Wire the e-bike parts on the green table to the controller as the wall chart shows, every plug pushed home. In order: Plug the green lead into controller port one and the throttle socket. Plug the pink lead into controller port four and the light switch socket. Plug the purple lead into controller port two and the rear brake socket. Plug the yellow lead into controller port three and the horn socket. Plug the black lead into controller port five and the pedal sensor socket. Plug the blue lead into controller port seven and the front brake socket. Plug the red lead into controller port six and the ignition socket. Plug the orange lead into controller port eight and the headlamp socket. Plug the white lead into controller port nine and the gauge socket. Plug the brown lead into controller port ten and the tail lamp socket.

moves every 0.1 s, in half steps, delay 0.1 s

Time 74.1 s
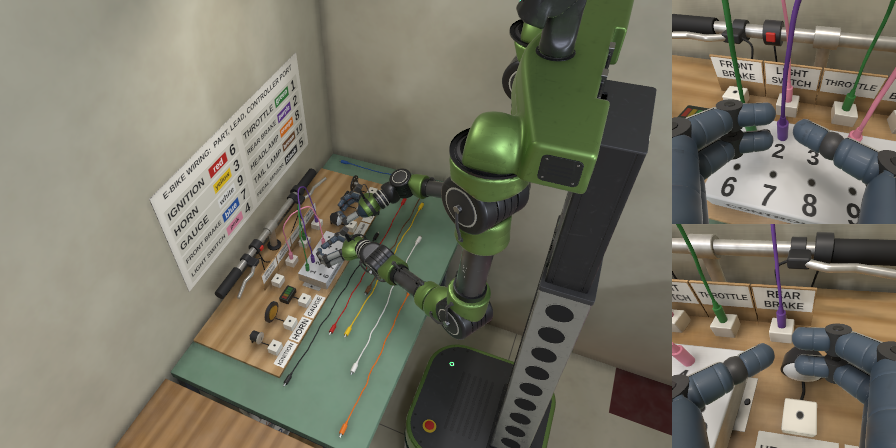C546 R483824578414544527528495596013t500484629i512514630m488515630e606774536 L467823534410535525529507596013t500515630i512486631m488485631e559774436

R534476492 L522474495491512479500
L516482497493510484500
hold
hold
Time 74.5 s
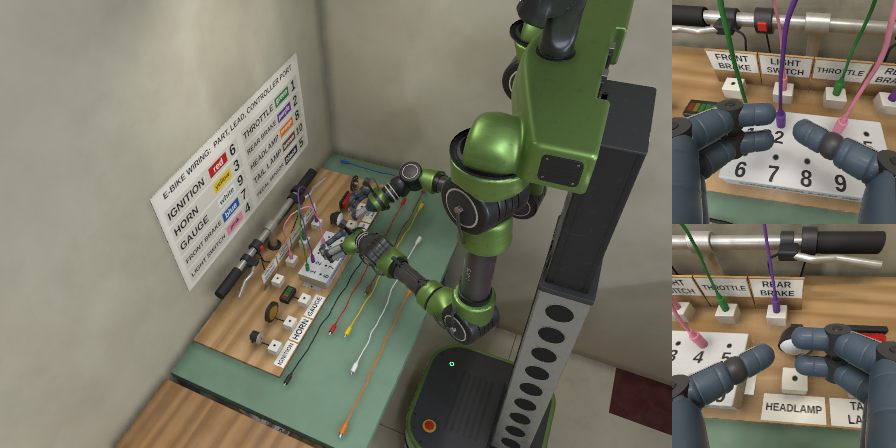C546 R491819576419551530533495594013t500484629i512514631m488515630e614773531 L471818533417548528536508593012t500515630i512486631m488486631e561774433

hold
R502498498
hold
hold
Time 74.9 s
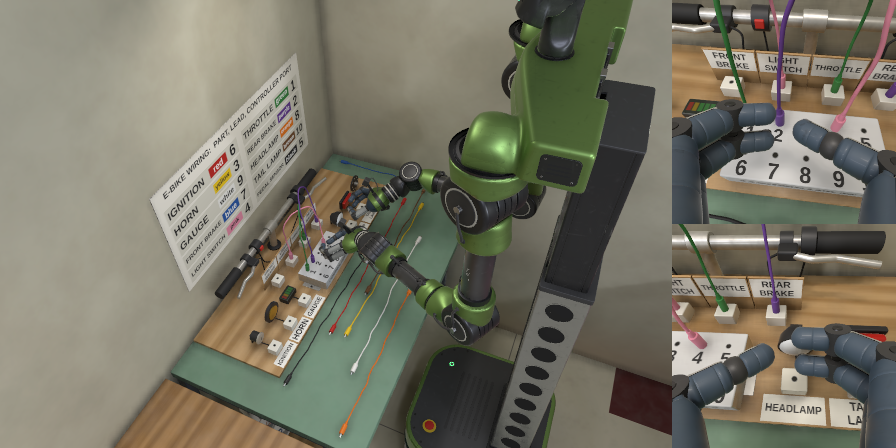C546 R490819576419550530533495594013t500484629i512514631m488515630e614773531 L471818534418549529537508592012t500515630i512486631m488486631e561774433

L502498498
R500490500e498490500 L502490498e500490500
R500476500e498478500 L502478498e500476500
R502466500e500466500 L502468498e500466500
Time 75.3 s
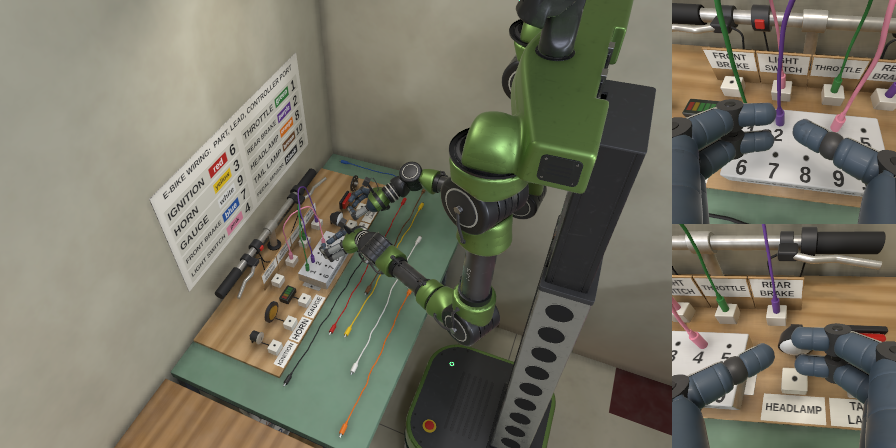C546 R490818576419550530533495594013t500484629i512514631m488515630e614773531 L471818533418549529537508592012t500515630i512486631m488486631e561774433

R502468498e500468500 L502470498e500468500
hold
R502492498 L502492500
hold
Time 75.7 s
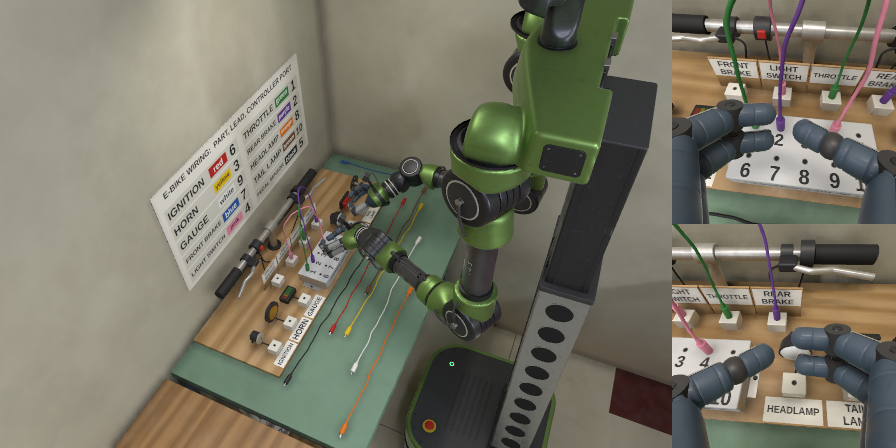C546 R490813576419550530533495594013t500484629i512514631m488515630e614768531 L471813533418549529537508592012t500515630i512486631m488486631e561769433

hold
hold
R518498499507490490500 L511498487488510499500
R536498500515482479500 L520498473476522496500
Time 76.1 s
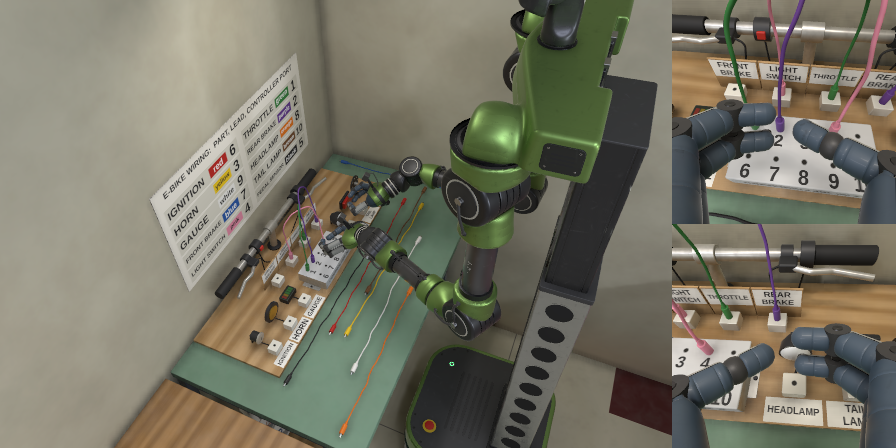C546 R490813576419550530532495595013t500484629i512514631m488515630e614768531 L471813533418549529537508592012t500515630i512486631m488486631e561768433

R552500505518474473500 L526500460468530494500
R563504508520472469500 L527500454466532494500
R567506514522470469500 L525504450464532494500
R569508520522470469500 L523506444461532492500
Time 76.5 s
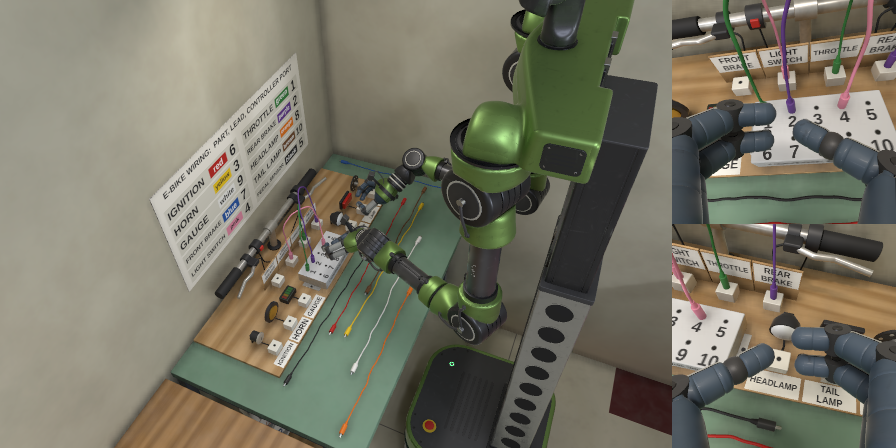C546 R497814576422558525519484597013t500484629i512514631m488515630e614768530 L475813528423556532550521584012t500515630i512486631m488486631e564768430

R572510526522472469500 L518508441461532492500
R572512530522472471500 L518510437461532492500
R574514533524472470500 L518512433461532492500
R574516535524470470500 L516514431461532492500
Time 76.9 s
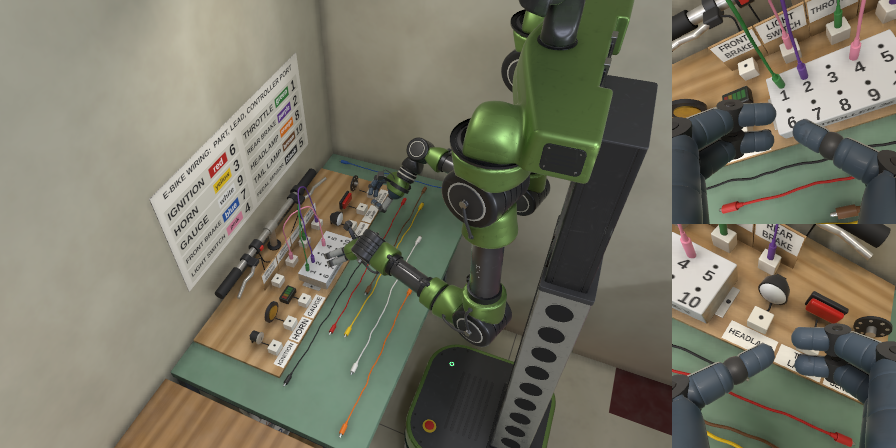C546 R510816581430569521497468595013t500484629i512514631m488515630e614768529 L479815518433566532567537565012t500515630i512486631m488486631e566768429

R576518537524470468500 L514516431461532492500
R575520539524472468500 L514518429462532494500
R575522541524472468500 L512520429462532494500
R573524542524472468500 L510522429462532494500
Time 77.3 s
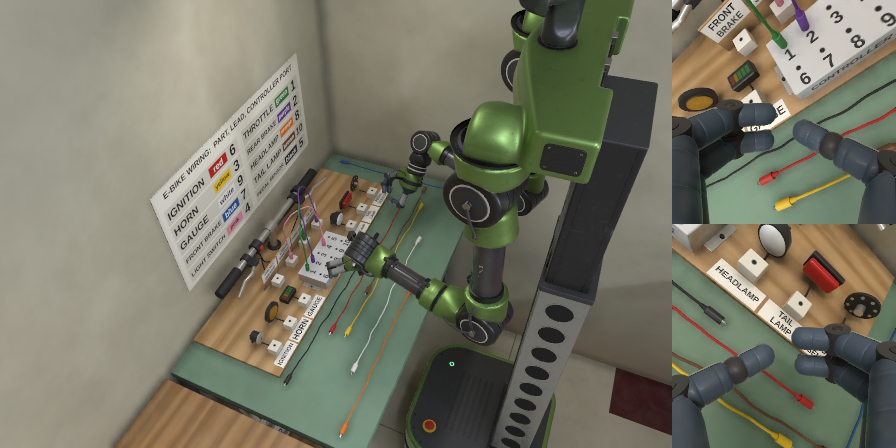C546 R523819587439577520475458587013t500484629i512514631m488515630e612768529 L481818506441575529579546542012t500515630i512486631m488486631e568768429

R571526542524472468500 L508524431461532492500
R567528542524474466500 L508526433461532492500
R563528540524474466500 L508528435461532492500
R560530536522474467500 L508530437461532492500
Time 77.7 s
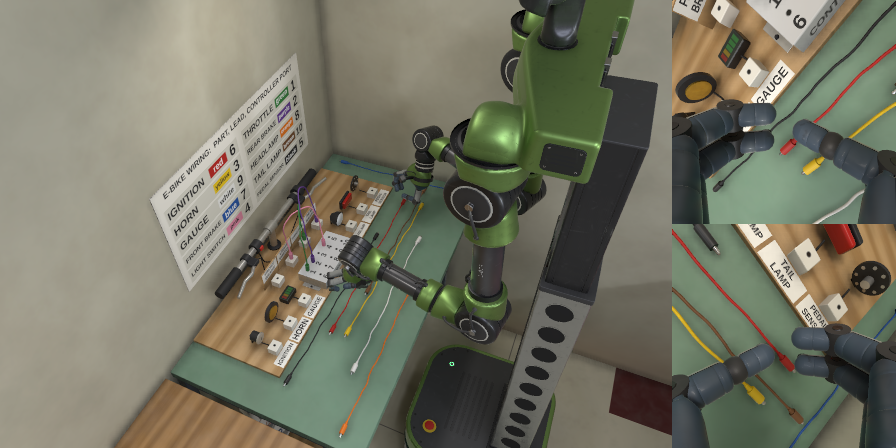C546 R533823593449583521456454577013t500484629i512514631m488515630e611768530 L482822496448582523585549519012t500515630i512486631m488486631e567768430

R556532533522472467500 L508532441461532492500
R552534531522472467500 L509534445462532494500
R546536527520474465500 L507534451462532494500
R542536523520474465500 L507536455462532494500
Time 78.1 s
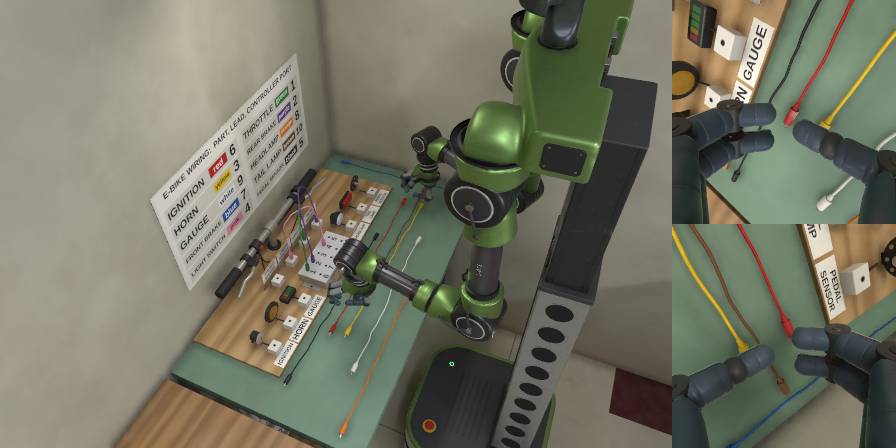C546 R544830600463589525434456561013t500484629i512514631m488515630e610768531 L484828485455588513588546489012t500515630i512486631m488486631e565768432

R535536518520474465500 L508538461461532492500
R529538512518474463500 L508540467461532492500
R524540506518474463500 L508542475462532494500
R518538503516476465500 L511542481464530494500
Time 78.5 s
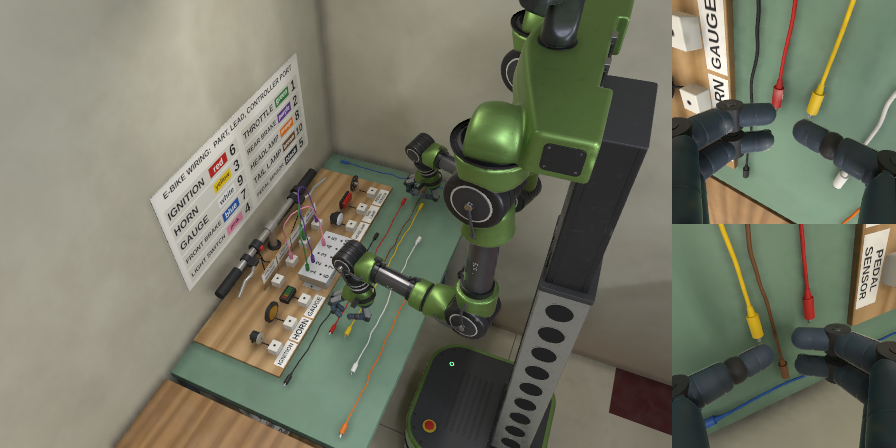C546 R550836603478593530418465546013t500484629i512514631m488515630e609768533 L485835479460592501585538463012t500515630i512486631m488486631e562768434

R512526501510482475500 L507530490474522496500
hold
hold
R502500498
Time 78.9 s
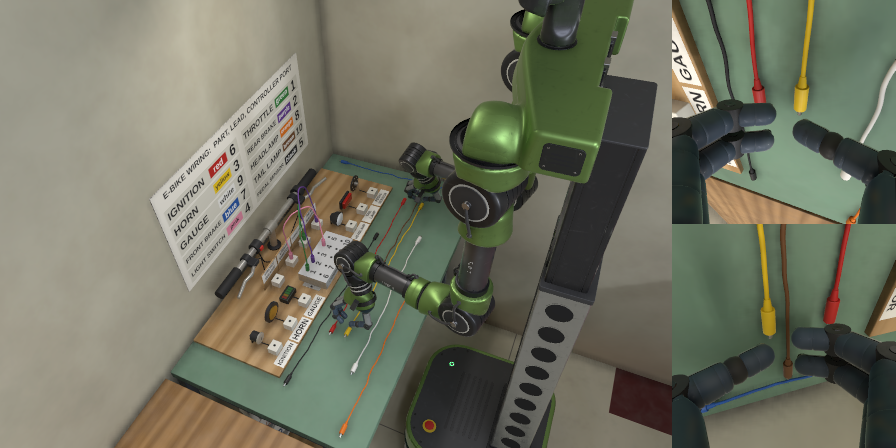C546 R552840604487593534410475536013t500484629i512514631m488515630e607769535 L486840477462592493581529449012t500515630i512486631m488486631e559769436

hold
hold
R501520492504504500500 L504522502490494495500
R501540486504508498500 L506544506481490491500
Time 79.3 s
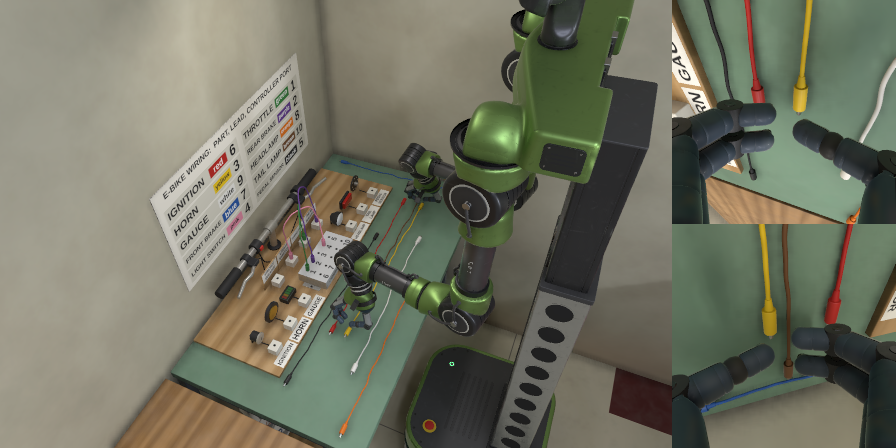C546 R552840604487593534410475536013t500484629i512514631m488515630e607769535 L486840477462592493581529448012t500515630i512486631m488486631e559769436

R501548486502508496500 L506552506479490487500
R500542492500506492500 L504544504485492487500
R500534496 L504534500
R502528498498502496500 L504528498
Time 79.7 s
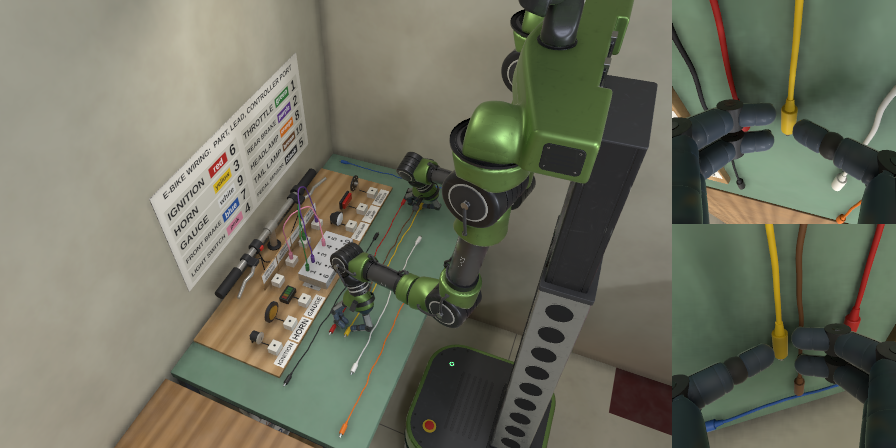C546 R552848602492593535411477539013t500484629i512514631m488515630e606769536 L487848478469593481585518450012t500515630i512486631m488486631e552768442

R502518498 L504518498
hold
hold
Rt500499502 Lt500502501
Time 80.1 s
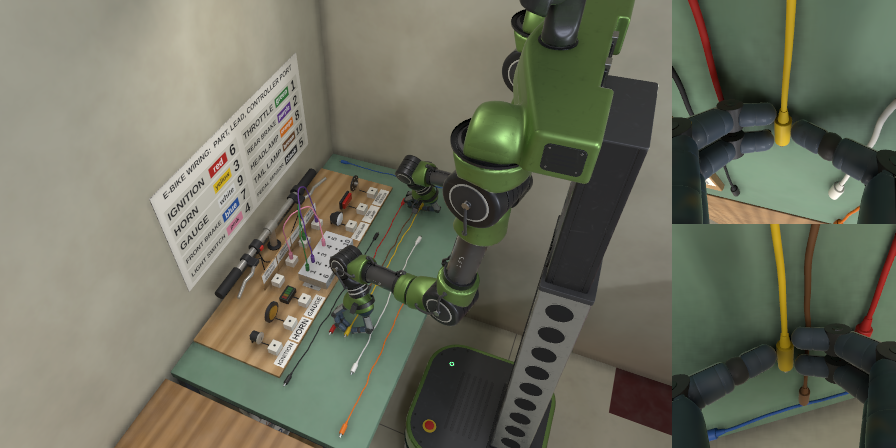C546 R552850602493593535411478540011t500486628i512514631m488515630e604769537 L487850477470593480585517451010t500513628i512486631m488486631e551768443

Rt500498502 Lt500503502
hold
Rt500503502i500495500m500495500 Lt500497502i500505500m500505500
L500504500500500500500
Rt500503501i500495500m500495500 Lt500496501i500505500m500505500
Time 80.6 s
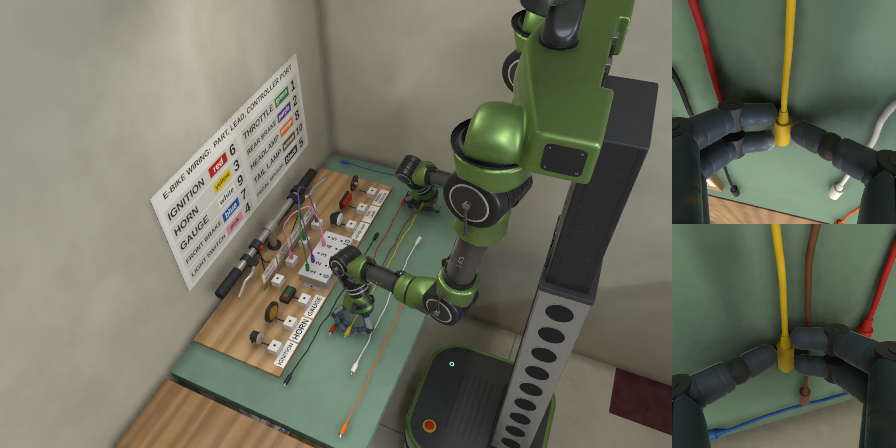C546 R552851602493594535411479540008t500488628i512512631m488513631e604769538 L487850477470593480585517451008t500512629i512488631m488488631e550768443

Rt500501500i500498499m500498499 Lt500499499i500502499m500503498
R500504500t500508495i500492496m500492496 Lt500492495i500507496m500507495
Rt500514490i500488492m500488492 Lt500487490i500511493m500512492
Rt500516489i500486492m500486492 Lt500485489i500513493m500513492
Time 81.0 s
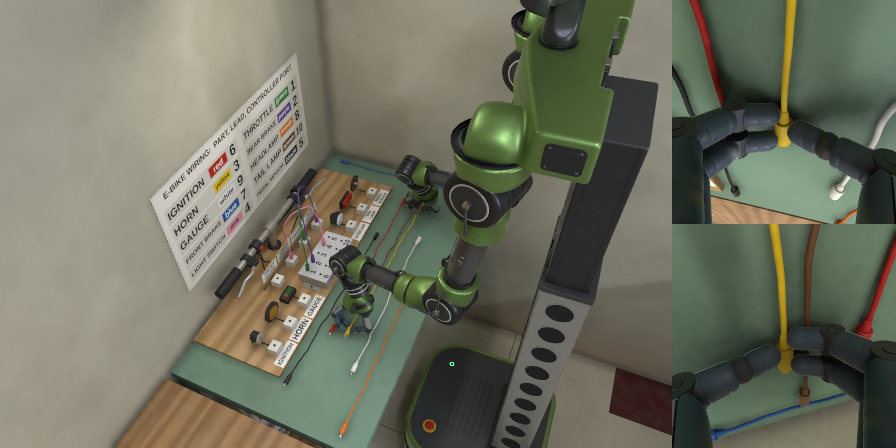C546 R552851602493594535411479540004t500490628i512510630m488512631e604769538 L487851477470593480585517451005t500511628i512489630m488489631e550768444

Rt500514491 Li500513493
R504496498502500502500 L504496498500502502500t500487492m500514492
R504486498504498506500 L504486498502502506500
R497468488501504512500 L502470496509498509500
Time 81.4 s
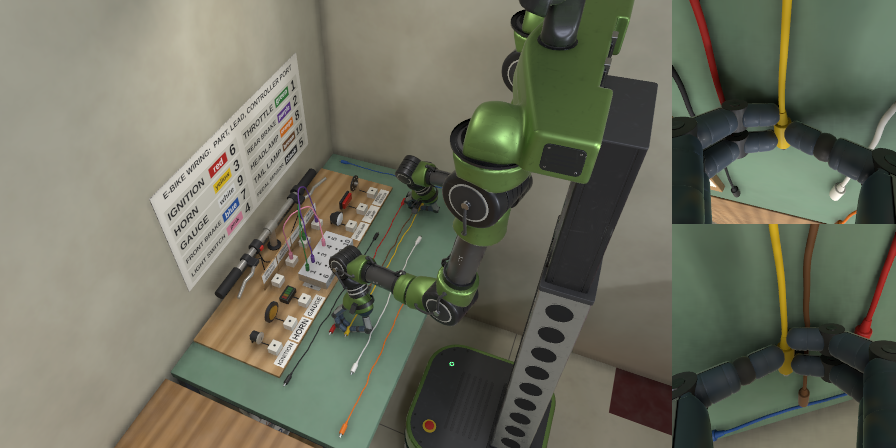C546 R552851602492593535411478540002t500491626i512510631m488512631e604769537 L487850477470593481585517451003t500509626i512489630m488489631e551768443

R484446471495514520500t500510494i500489494m500488493 L498450494521488513500t500490494i500510494m500511493
R469432452490524527500t500509496i500491495m500490494 L492436493529478514500t500492496i500509495m500510494
R458424440486528531500t500509495 L487430491535474514500
R448422435484530531500t500510494i500489494m500488493 L483428491537472512500
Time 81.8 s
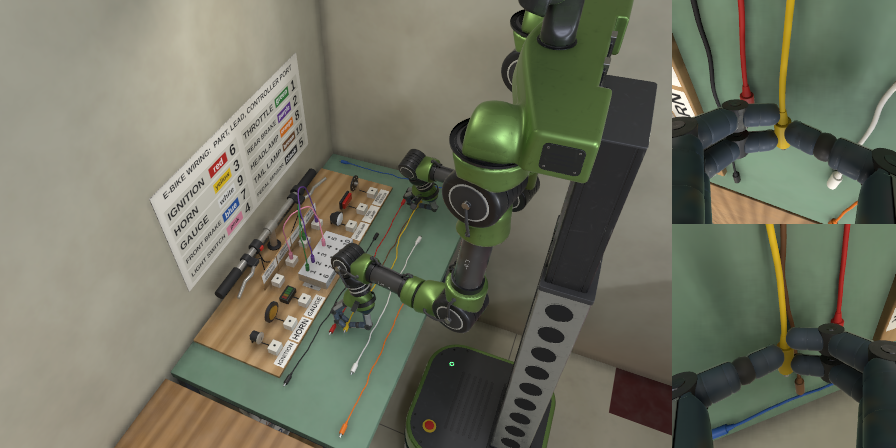C546 R550844598486593534416471545002t500491627i512510631m488512631e608769534 L486844477465593487586526457003t500509626i512489631m488489631e556769438

R444424431484532531500t500512492i500487492m500487492 L482428493537472510500
R437426428484532531500t500513491i500486491m500486491 L478428493539470510500
R435426426484532533500 L478428493539470510500
R431426424482530533500 L475428492539470510500
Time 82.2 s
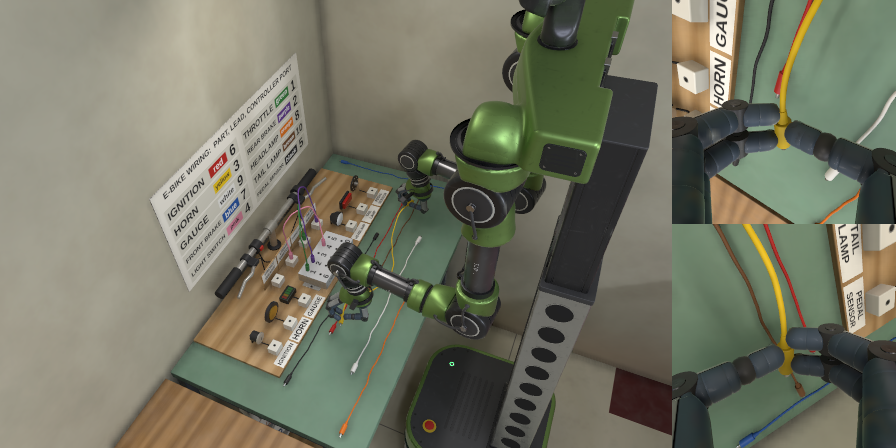C546 R539830586474592530434461564002t500491627i512510631m488512631e612768532 L482831476460592502590540482003t500509626i512489631m488489631e562768434

R429428422482530533500 L476428494537470508500
R425430421482532533500 L474430494536470506500
R421434421482532533500 L472432494536470506500
R419436421482532533500 L470434494538468506500
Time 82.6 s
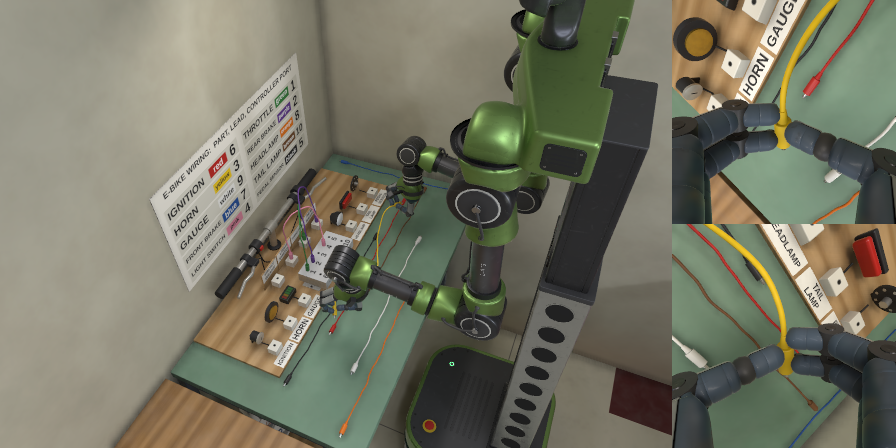C546 R526818573463589528455457578002t500491627i512510631m488512631e615768531 L478819475455588514589545506003t500509626i512489631m488489631e566768433

R417440423482532533500 L468436496538468504500
R417442423484532533500 L468440496538468504500
R417446425484532533500 L468444496536468504500
R417450429482530533500 L468448496536468504500
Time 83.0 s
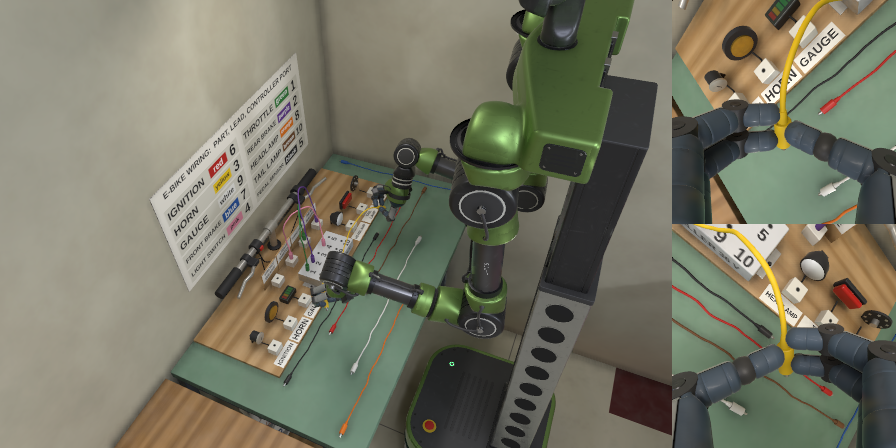C546 R512808561452583528478458588002t500491627i512510631m488512631e615768533 L472809475450583524585542532003t500509626i512489631m488489631e568768434

R418454431482530533500 L466450498536468504500
R418458435482530533500 L466456500536468504500
R418462439484532533500 L466460500536468504500
R420468445484532535500 L466468502536468504500
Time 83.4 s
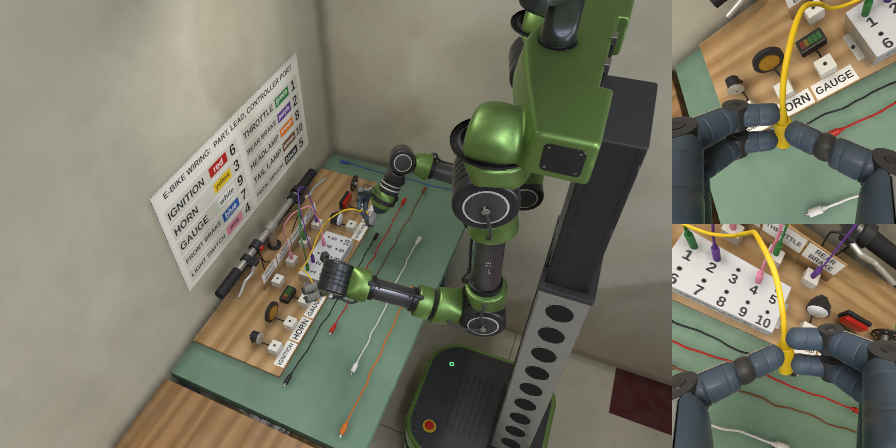C546 R500801551444578529498464593002t500491627i512510631m488512631e614768535 L467801475444577530578535552003t500509626i512489631m488489631e568768435

R423474451484532535500 L468472502536468504500
R425480457484532535500 L468480504536466506500
R428486464484532533500 L468486504536466506500
R432494472484532533500 L470492506536466506500
